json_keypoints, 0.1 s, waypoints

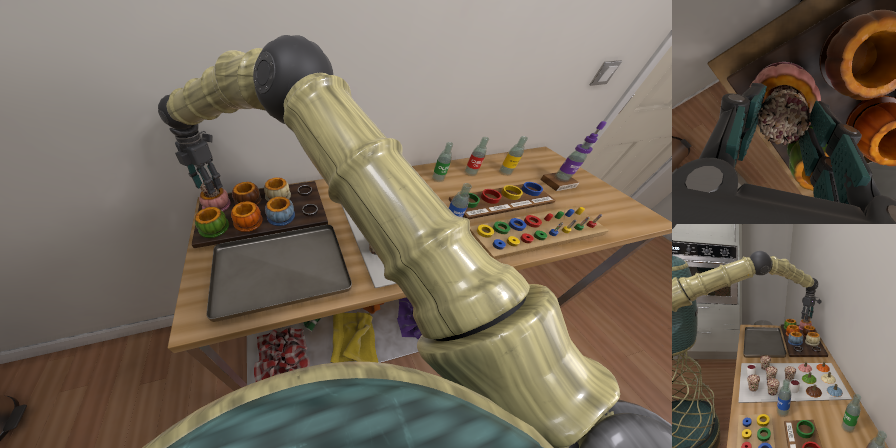R 908 189 115, 0 1 -100, -74 -68 0, 47. Base. Head -16 45. Camera 128 -22 620, 67 -20 -71, -28 -96 0
{"arm": {"points": [908.1, 188.3, 234.8, 932.5, 212.1, 114.9, 883.0, 166.5, 114.7]}, "base": [0.0, 0.0, 0.000], "head": [-0.285, 0.791]}

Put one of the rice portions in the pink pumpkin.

{"arm": {"points": [907.4, 187.8, 219.3, 931.4, 211.5, 99.5, 882.7, 166.4, 99.2]}, "base": [0.2, 0.0, -0.001], "head": [-0.282, 0.791]}
